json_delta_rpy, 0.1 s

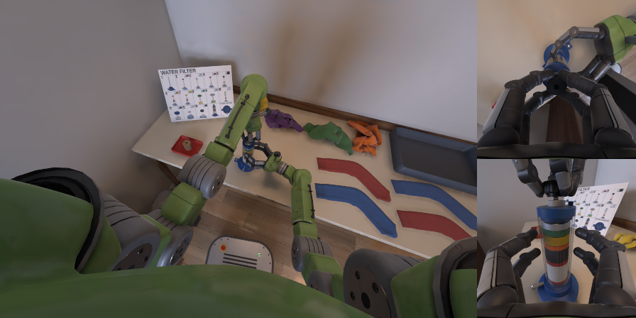R 544 24 140, 42 91 0, 91 -42 0, 58, tips 18 -37 146, 18 37 147, -18 37 147, -18 -36 147. L 552 40 222, 0 0 -100, -81 -58 0, 6, tips 20 10 145, 18 -12 145, -18 -11 145, -18 11 145. Base. Camera 100 12 786, 52 9 -85, 16 -99 0

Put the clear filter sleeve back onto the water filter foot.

{"right": {"position": {"x": -4.5, "y": -9.6, "z": 0.3}, "grip": 0.60, "thumb": {"thumb_x": 0.0, "thumb_y": -2.3, "thumb_z": 0.0}, "index": {"index_x": 0.0, "index_y": 1.7, "index_z": 0.0}, "middle": {"middle_x": 0.0, "middle_y": 1.7, "middle_z": 0.0}, "ring": {"ring_x": 0.0, "ring_y": -2.2, "ring_z": 0.0}}, "left": {"position": {"x": -0.4, "y": -0.1, "z": -0.1}, "rotation": {"roll": 0.0, "pitch": 0.0, "yaw": -12.0}, "grip": 0.00}}
